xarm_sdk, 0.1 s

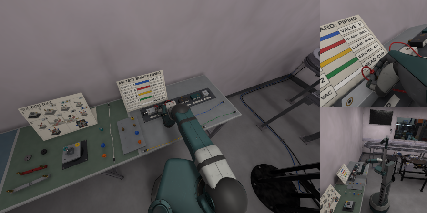R 599 422 910, 24 88 -42, 97 -26 1, 1, tips 18 35 106, 18 57 109, 6 44 64. Base. Head 18 55. Camera 9 196 1817, 55 18 -82, 31 -95 0
arm.set_servo_cartesian([599.4, 422.0, 909.8, 178.2, -65.3, 76.5])
arm.set_gripper_position(5)
arm.move_thumb(18.2, 35.2, 106.1)
arm.move_index(18.3, 57.3, 108.7)
arm.move_middle(6.5, 44.2, 64.1)
base.move(0.0, 0.0, 0.0)
head.move(17.9, 54.9)

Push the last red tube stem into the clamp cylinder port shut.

arm.set_servo_cartesian([599.4, 421.5, 910.6, 178.2, -65.2, 76.6])
arm.set_gripper_position(89)
arm.move_thumb(17.2, 28.2, 107.6)
arm.move_index(17.3, 65.9, 107.6)
arm.move_middle(6.5, 44.6, 71.4)
